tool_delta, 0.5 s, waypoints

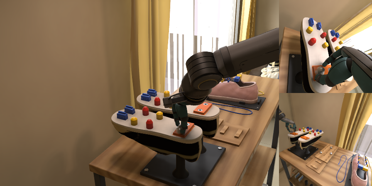R 80 431 718, 0 100 0, -23 0 97, 15, tips 14 20 104, 13 58 105, 5 37 52. Base. Camera 612, -2 42 91, 100 6 0

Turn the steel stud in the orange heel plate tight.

R499498501500499369501t499499500i500501500m500499509 B500500500
